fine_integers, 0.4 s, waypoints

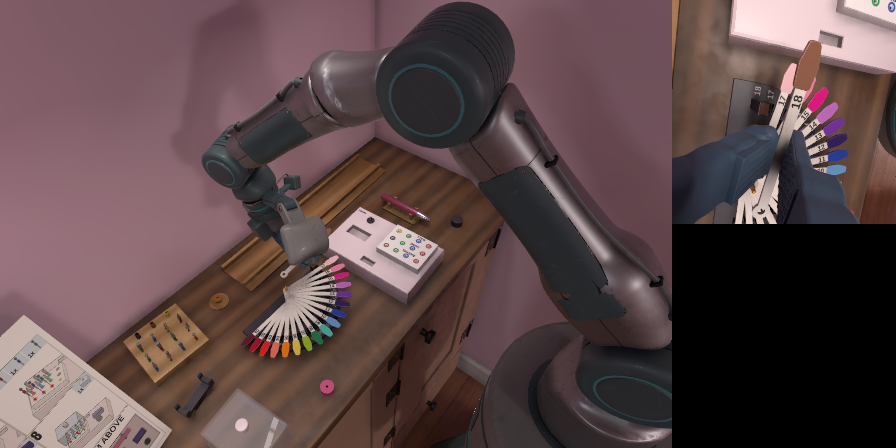R 543 82 111, -30 -17 -94, -95 10 28, 7. Camera 112 413 768, 49 -48 -73, -74 -67 -6
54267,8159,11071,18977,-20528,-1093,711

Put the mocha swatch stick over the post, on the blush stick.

53920,8580,9140,19230,-20049,-1191,715
